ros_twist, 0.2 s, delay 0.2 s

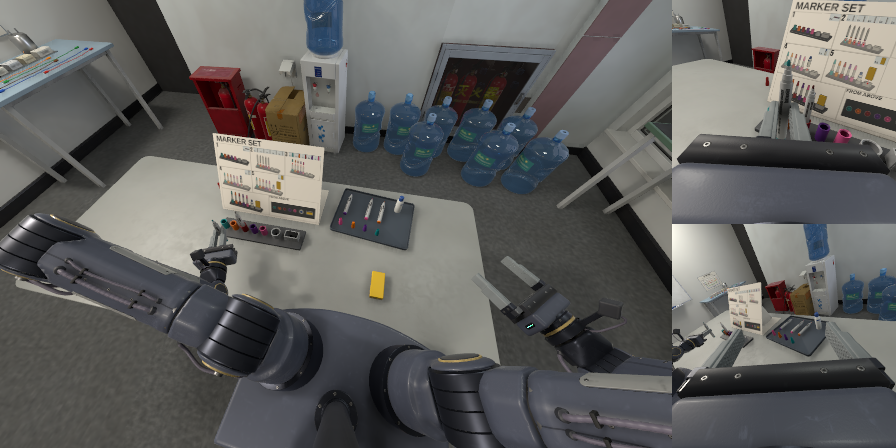R 312 -279 288, 73 68 -11, 64 -73 -24, 110. L 328 491 120, 89 44 -12, 45 -89 -2, 14. Base. Head 14 56. Camera 40 18 760, 54 14 -83, 24 -97 0

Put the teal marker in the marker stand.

right_twist: {linear: {x: 0.000, y: 0.000, z: 0.000}, angular: {x: 0.00, y: 0.00, z: 0.00}}
right_gripper: {position: 0.110}
left_twist: {linear: {x: -0.004, y: 0.005, z: -0.001}, angular: {x: 0.00, y: -0.03, z: 0.02}}
left_gripper: {position: 0.000}
cmd_vel: {linear: {x: 0.000, y: 0.000}, angular: {z: 0.00}}
head: {pan: 0.00, tilt: 0.00}
